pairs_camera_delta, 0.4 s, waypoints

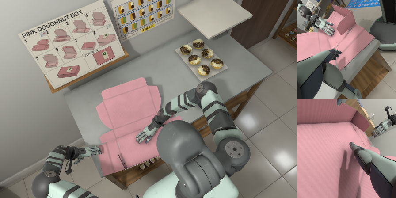R 16 222 1255, 7 49 87, -88 44 -18, 25, tips 47 87 62, 22 121 81, 4 128 86, -14 121 82. L -333 329 1156, -6 55 83, -90 34 -29, 81, tips 12 31 89, 18 -110 90, 3 -111 91, -10 -111 88. Base. Camera 1987, -7 -50 -86

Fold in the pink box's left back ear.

R: position x=+9 y=+6 z=+8 rotation rx=+0.9 ry=+2.9 rz=-2.6 grip=-15 index index_x=+0 index_y=+0 index_z=+0 middle middle_x=+6 middle_y=-21 middle_z=+16 ring ring_x=+0 ring_y=+0 ring_z=+0 | L: position x=-40 y=-52 z=+42 rotation rx=-0.4 ry=-2.1 rz=-3.6 thumb thumb_x=+0 thumb_y=+0 thumb_z=+0 index index_x=+0 index_y=+0 index_z=+0 middle middle_x=+0 middle_y=+0 middle_z=-1 ring ring_x=+0 ring_y=+0 ring_z=+0 | base forward=+0 left=+0 turn_left=+0.0
